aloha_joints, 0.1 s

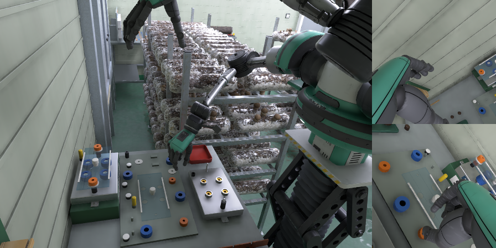R joints 44 68 -75 113 48 -36 26, 419 -209 119, -1 1 -100, 86 51 0, 15, tips 15 26 124, 15 69 126, 6 43 74, -10 41 66, -21 39 60. L joints 119 5 -82 61 -101 93 -125, 533 -51 604, 0 0 -100, -100 0 0, 96, tips 15 12 123, 21 -106 124, 4 -106 125, -13 -107 122, -28 -104 102. Torso joints 447. Base. Camera 604 525 720, -22 -85 -48, -97 22 6
[2.069, 0.087, -1.424, 1.068, -1.763, 1.618, -2.176, 1.00, 0.015, 0.012, 0.123, 0.021, -0.106, 0.124, 0.004, -0.106, 0.125, -0.013, -0.107, 0.122, -0.028, -0.104, 0.102, 0.771, 1.195, -1.306, 1.973, 0.835, -0.632, 0.458, 0.16, 0.015, 0.026, 0.124, 0.015, 0.069, 0.126, 0.006, 0.043, 0.074, -0.010, 0.041, 0.066, -0.021, 0.039, 0.060, 0.447, 0.000, 0.000, 0.000]

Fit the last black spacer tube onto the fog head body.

[2.069, 0.087, -1.424, 1.068, -1.763, 1.618, -2.176, 1.00, 0.015, 0.012, 0.123, 0.021, -0.106, 0.124, 0.004, -0.106, 0.125, -0.013, -0.107, 0.122, -0.028, -0.104, 0.102, 0.767, 1.187, -1.258, 1.894, 0.802, -0.664, 0.585, 0.16, 0.015, 0.026, 0.124, 0.015, 0.068, 0.126, 0.006, 0.044, 0.074, -0.010, 0.041, 0.065, -0.021, 0.039, 0.059, 0.447, 0.000, 0.000, 0.000]
